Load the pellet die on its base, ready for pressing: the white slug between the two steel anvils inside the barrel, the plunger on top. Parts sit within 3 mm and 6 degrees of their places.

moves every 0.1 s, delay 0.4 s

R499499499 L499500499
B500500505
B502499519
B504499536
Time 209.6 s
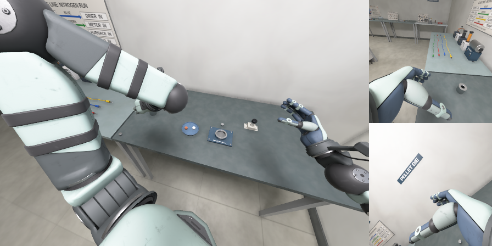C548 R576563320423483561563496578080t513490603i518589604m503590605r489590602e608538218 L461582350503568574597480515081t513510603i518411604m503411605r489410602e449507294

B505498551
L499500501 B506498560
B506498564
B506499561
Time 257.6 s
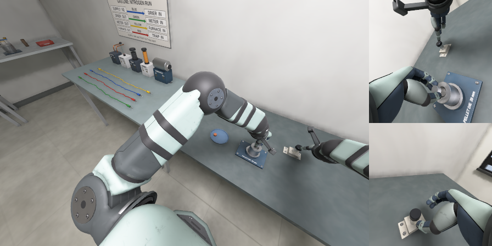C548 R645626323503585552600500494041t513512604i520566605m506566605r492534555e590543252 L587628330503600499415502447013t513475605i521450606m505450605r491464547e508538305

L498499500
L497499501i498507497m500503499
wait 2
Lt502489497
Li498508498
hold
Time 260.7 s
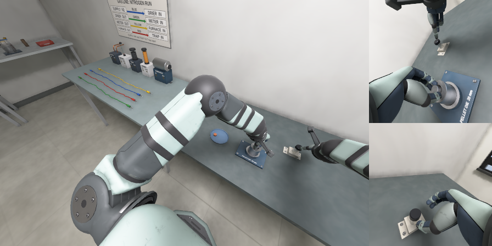C548 R645626323503585552600500494041t513512604i520566605m506566605r492534555e590543252 L587632330503600499415502447014t513476604i520448606m505449605r491464547e509540305

Lt500511500i500489499m500490500r500501504
Lt499511500i500491499m500492500r500502505
Lt499510501i500496500r500502506
Lt499503500r500501504
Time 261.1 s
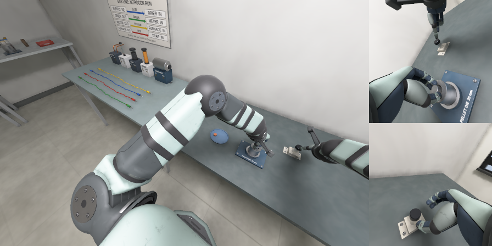C548 R645626323503585552600500494041t513512604i520566605m506566605r492534555e590543252 L587632330503600499415502447017t513476604i520447606m505447605r491464547e509540305

Lt500496500r500500503
Lt500490499i500502500m500502500
Lt501484498i499506499m500506499r500499499
R499502502 L499495500t502478495i499510498m500510497r500500497
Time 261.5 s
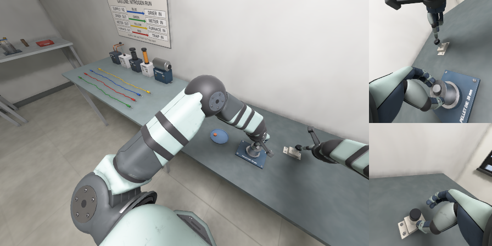C548 R645626323503585552600500494041t513512604i520566605m506566605r492534555e590543252 L587632330503600499415502447037t513488604i520438605m505439605r491466553e509540305

R500507506 L499488501t500501500i500498500m500498500r500500501
R500513509 L498482503m500494502
R500515510 L496479503i501494501
R499513509t500504500i500496500m499497500 L495483502t500505501
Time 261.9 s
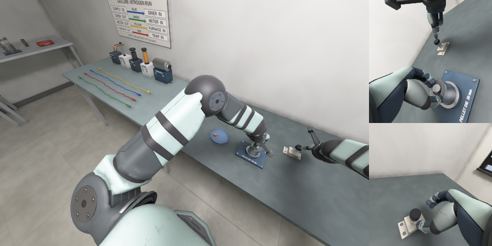C548 R645626323503585552600500494041t513512604i520566605m506566605r492534555e590543252 L587632330503600499415502448024t513479604i519442605m505443604r491466554e509540305

R498511507t500506500i500495500m499495500 L497491501
R498507505i500495500
R499503502t500504500i500494500m500495500
Rt500504500i500494500m500496500
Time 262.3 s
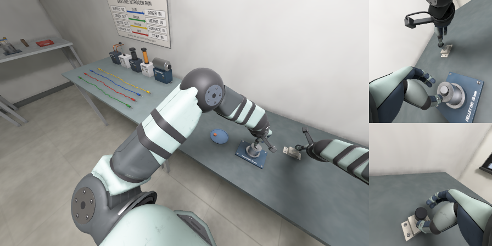C548 R645632327503585552600500494041t513512604i520566605m506566605r492534555e589549255 L586624331504600499415502447030t512482604i520439605m505439605r491466555e507536304

Ri500494500m500496500 L498499499
Rt500499500i500494500m500496500
Ri500499499m500496500
Rm500495500
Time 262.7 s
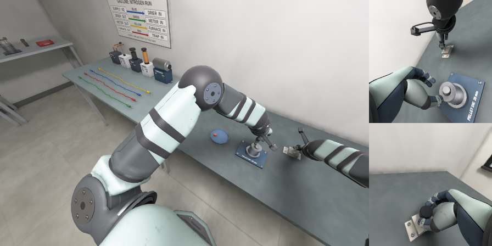C548 R645635329503585552600500494029t513518604i520559606m505560605r492534555e589553257 L586623331503600499415502447031t513483604i520439605m505439606r491466556e506535304

Rt500501500i500499500m501500500
Rt501510498i499494499m500498498r500500499
Rt501514497i499492498m500496498r500500497
Rt501515497i499492498m500494498
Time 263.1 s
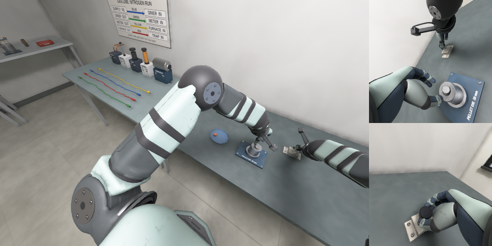C548 R645635329503585552600500494026t512517604i520556605m505556605r492534555e589553257 L586623331503600499415502447031t513483604i520439605m505439606r491466556e506535304

Rt501515497i499491498m500493498r500500498
Rt501515497r500500498
Rt501516496i498490497r500500498
Rr500500498
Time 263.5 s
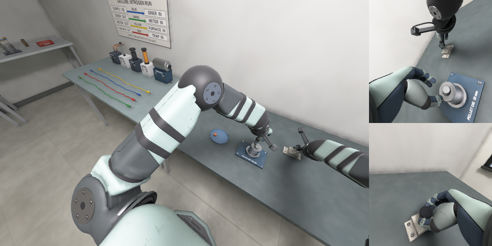C548 R645635329503585552600500494024t513519604i520555605m505556605r492534553e589553257 L586623331503600499415502447031t513483604i520439605m505439606r491466556e506535304

Rt502517496r500500498
Rm499493497r500500498 L501499501501498498500
Rt502518495r500501498 L505497503503494494500
Ri499490497m500492497 L508500504504491490500e505508501
Rr500501499 L508505503505489489500e508512501
Rt502519495i498489496r500501499 L506509502505490490500
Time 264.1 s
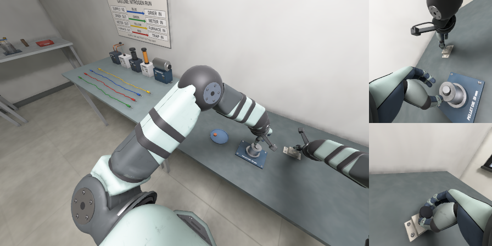C548 R645635329503585552600500494023t512519604i520554606m505555605r492534550e589553257 L586623332504600499415503447031t513483604i520439605m505439606r491466556e506535304

L503512501503494493500
Rr500501499 L500512501502497497500
Rt502520494 L499508501
Rm499491497 L498505500
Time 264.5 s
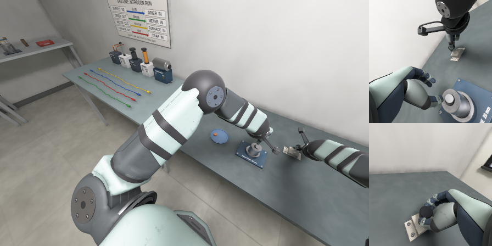C548 R645635329503585552600500494023t512519604i521554606m506555605r492535548e589553257 L590625333517598507425517437031t513483604i520439605m505439606r491466556e508537304

Rt503521494i498488496 L498503501
L498503501
L498502501
L498502500
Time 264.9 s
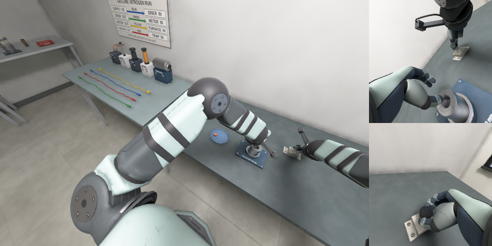C548 R645635329503585552600500494023t512519604i520554605m506555605r492536547e589553257 L591629334521597510428522434031t513483604i520439605m505439606r491466556e510541304

L498501500
L498497500
L498491500
L498484498
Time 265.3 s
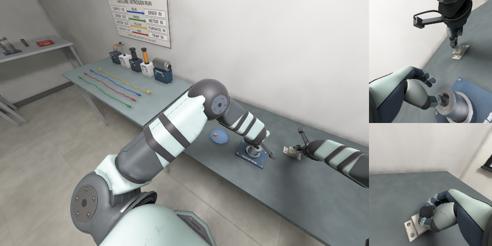C548 R645635329503585552600500494023t513519604i520554605m505555605r492536547e589553257 L591631335521597510428522434031t513483604i520439605m505439606r491466556e511542304

L497477497
L496478496
L497482496
L497489497
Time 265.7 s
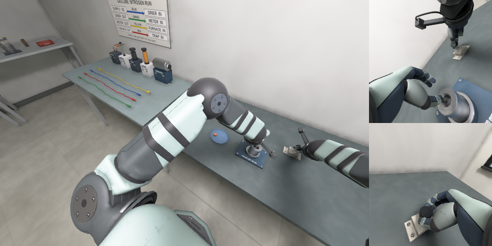C548 R645635329503585552600500494023t513519604i520554605m505555605r492536547e589553257 L591629335521597510428522434031t513483604i520439605m505439606r491466556e510541304

L498495499
hold
hold
hold
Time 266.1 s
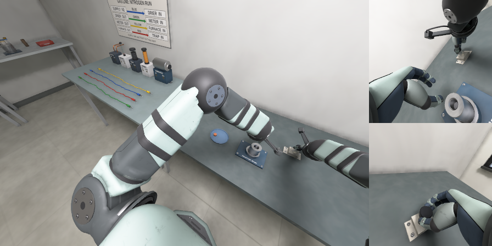C548 R645635329503585552600500494023t513519604i520554605m505555605r492536547e589553257 L590620333521597510428522434031t513483604i520439605m505439606r491466556e507535303

R499490499 L492496501499499499500
R499480499t501521494m500492497 L484492503498497499500
R497467500500499500500 L476489505496492497500
R492459499500497500500 L471489506494487495500
R482457498499494499500 L471491505492485494500
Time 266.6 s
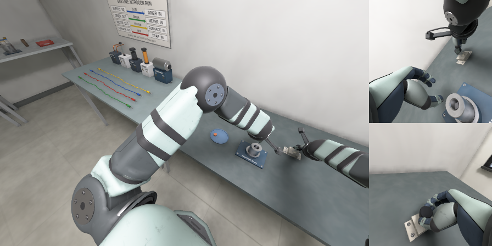C548 R645635329503585552600500494023t513519604i520554605m505555605r492536547e589553257 L590620333521597510428522434031t513483604i520439605m505439606r491466556e507535302

R470460498499492499500 L472494505491485494500
R459470499499491500500 L474496506492485495500
R452480498499490500500 L475497506492485495500
R449488498498489500500 L475497505492485494500
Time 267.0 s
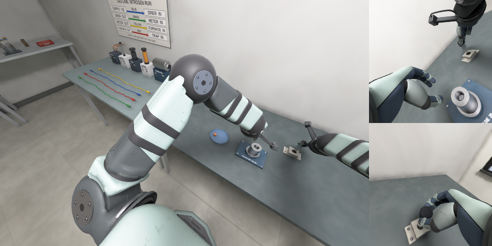C548 R644623329502585552600500496023t512519604i520554605m505555605r492536547e588544254 L581616335524597507437521425031t513483604i520439605m505439606r491466556e500529304

R449492498498490500500 L475498505492485494500
R448496497499491500500 L474499505491485495500
R448499497499492500500 L472498506491485495500
R451502497499494500500 L469498507492485495500
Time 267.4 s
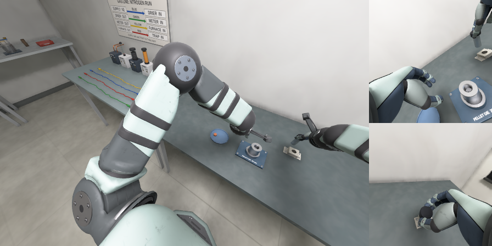C548 R628610329495586551600500510023t512519604i520554605m505555605r492536547e582530249 L571614338531595501458515411031t513483604i520439605m505439606r491466556e493526308

R457505498500496500500 L468498506494487496500
R467508498 L473497505496492497500
R479510498 L481496504
R491508498 L490498501
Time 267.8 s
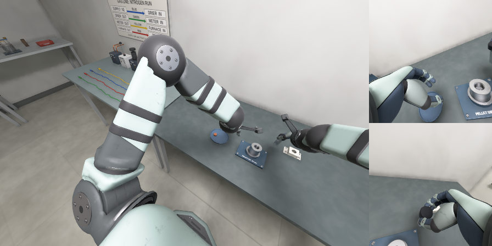C548 R606609328489587548597500523023t512519604i520554605m505555605r492536547e574523247 L560614340540592497481506402031t513483604i520439605m505439606r491466556e486524311

R497505498500500501500
R500502498t504521494
R500501499
L499499499
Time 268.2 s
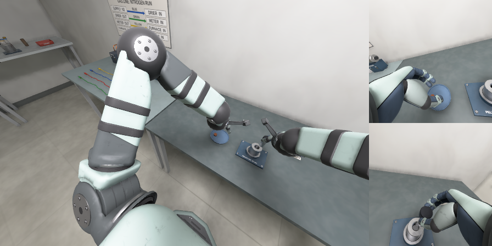C548 R592612328488587547596499527023t512519604i520554605m505555605r492536547e568522250 L549612343545589497493500400031t513483604i520439605m505439606r491466556e478522313

hold
hold
hold
R500499498
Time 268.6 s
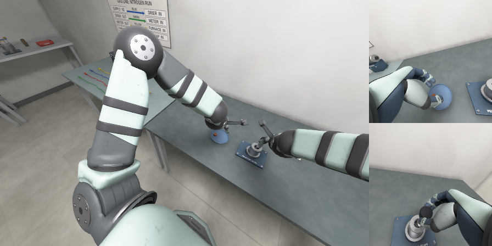C548 R590614328487587547596500527023t512519604i520554605m505555605r492536547e568523251 L548612343544590497493500400031t513483604i520439605m505439606r491466556e476522313

hold
L500499498
L501499498
hold
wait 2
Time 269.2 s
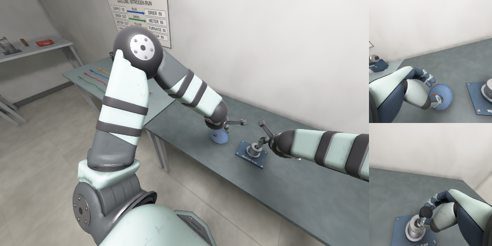C548 R591614328487587547596500527023t513519604i520554605m505555605r492536547e568523251 L548612343544590497493500400031t513483604i520439605m505439606r491466556e476522313

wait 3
R500499499
R500501501
R500503502t502521494i499488496
R500504502
R500504502
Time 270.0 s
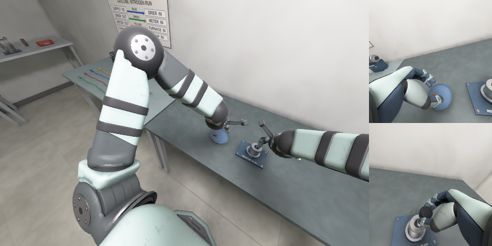C548 R591614328487587547596500527023t513519604i520554605m505555605r492536547e568523251 L548612343544590497493500400031t513483604i520439605m505439606r491466556e477522313

R500504501
R499504500
R499504499
R500504499
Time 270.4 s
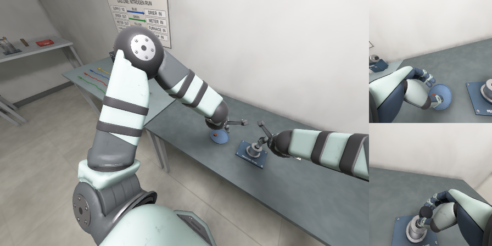C548 R591616329487587547596500527022t512519604i521554605m505555605r492536547e568524252 L548612343544590497493500400031t513483604i520439605m505439606r491466556e477522313

R500504498
R500505498
R500505499
R499504499
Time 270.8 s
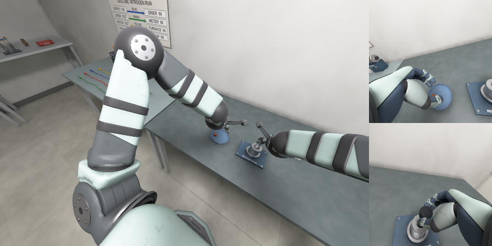C548 R591619329487587547596500527022t512519604i521554605m505555605r492536547e568526254 L548612343544590497493500400031t513483604i520439605m505439606r491466556e477522313

R499504499
R500504498
R500502498
hold
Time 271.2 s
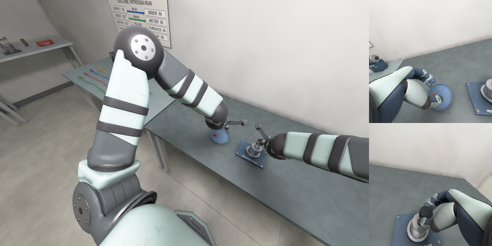C548 R591621330487587547596500527022t512519604i521554605m505555605r492536547e569528255 L548612343544590497493500400031t513483604i520439605m505439606r491466556e477522313

hold
hold
hold
R500500499
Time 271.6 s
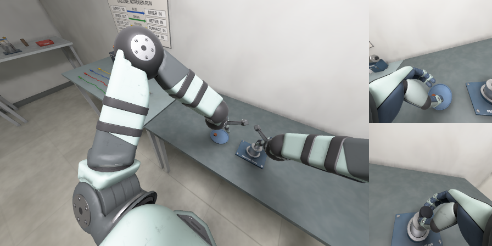C548 R591623329487587547596500527022t512519604i521554605m505555605r492536547e569529256 L548612343544590497493500400031t513483604i520439605m505439606r491466556e477522313

hold
R500500499
hold
hold
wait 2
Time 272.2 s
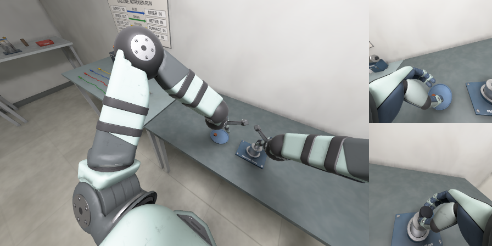C548 R591623329487587547596500527022t512519604i521554605m505555605r492536547e569529256 L548612343544590497493500400031t513483604i520439605m505439606r491466556e477522313

Rt503518496i498490497m500493498
R500501499t501508499i499496499m500497499
Rt499500500i500501500m500501500
Rt499500500
R499501499t499500500m500501500
Rt500499500i500501500m500501500
Rt500498500i500502500m500502500
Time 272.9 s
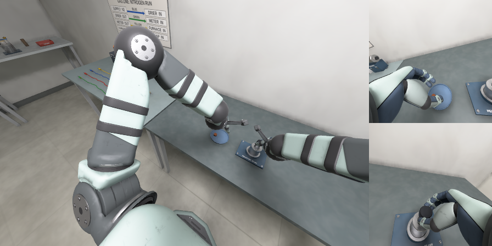C548 R591623330487587547596500527024t513518605i521555605m505555605r492536547e569529256 L548612343544590497493500400031t513483604i520439605m505439606r491466556e477522313

R500498498t500494499i500507500m500506500r500499502
R501494495t500493500i499510500m500509500r500499504
R502488492t500501500i499502500m500502500r500499504
R504482486t500501500i499502500m500502500r500499505
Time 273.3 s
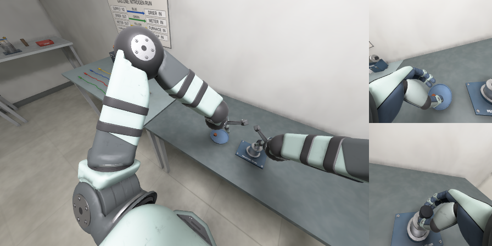C548 R591624329487587547596500527027t512517605i521557606m505557605r492536547e569529256 L548612343544590497493500400031t513483604i520439605m505439606r491466556e477522313

R507476481t500498500i500504500m500504500r500499504
R512473474t500493500i500508500m500508500r500499504
R514473469t500490500i500510500m500510500
R514476469i500508500m500508500
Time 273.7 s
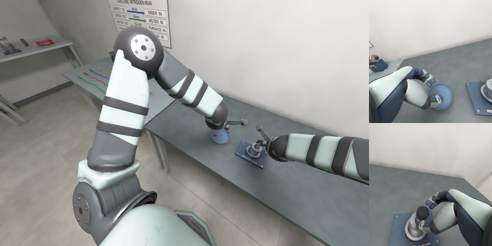C548 R592620327487587547596500527037t512513605i520563606m505563605r492535551e569527254 L548612343544590497493500400031t513483604i520439605m505439606r491466556e477522313

R514480472
R511486479
R507491485
R503495492
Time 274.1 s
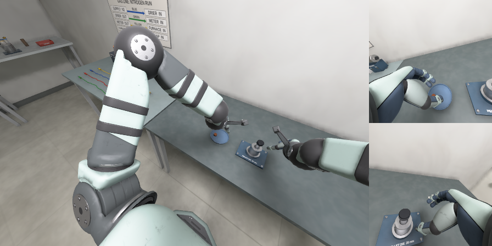C548 R597609316487587548596500527054t512506605i520572606m505572605r492534555e572518242 L548612343544590497493500400031t513483604i520439605m505439606r491466556e477522313

R501498497
hold
hold
hold
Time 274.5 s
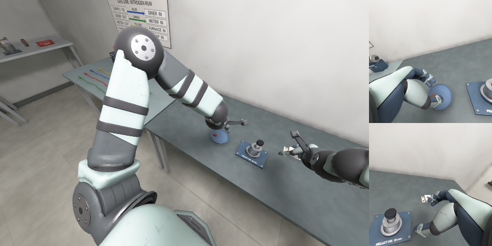C548 R601604308487587547596500527059t512503604i520575606m505575605r492534555e575513232 L548612343544590497493500400031t513483604i520439605m505439606r491466556e477522313

hold
hold
hold
hold
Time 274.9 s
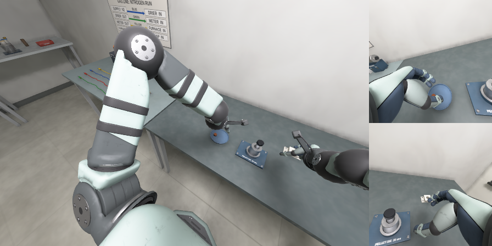C548 R601604308487587547596500527059t512503604i520575606m505575605r492534555e575513231 L548612343544590497493500400031t513483604i520439605m505439606r491466556e477522313

hold
hold
hold
hold
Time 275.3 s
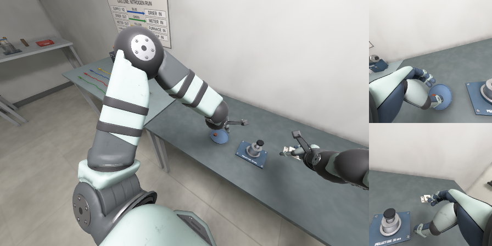C548 R601604308487587547596500527059t512503604i520575606m505575605r492534555e575513231 L548612343544590497493500400031t513483604i520439605m505439606r491466556e477522313

done
